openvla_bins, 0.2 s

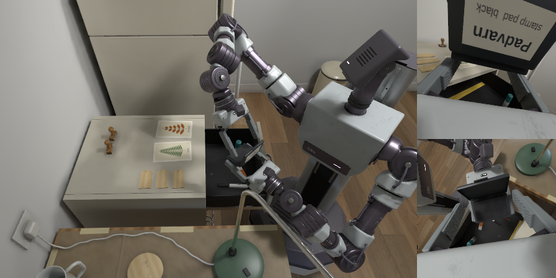R 118 17 890, 44 85 28, -72 52 -46, 99. L 104 56 954, -69 -62 36, 71 -53 46, 94. Camera 1664, 0 -66 -75

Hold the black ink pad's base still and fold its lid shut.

138 122 107 137 121 134 176 128 128 128 128 128 128 206
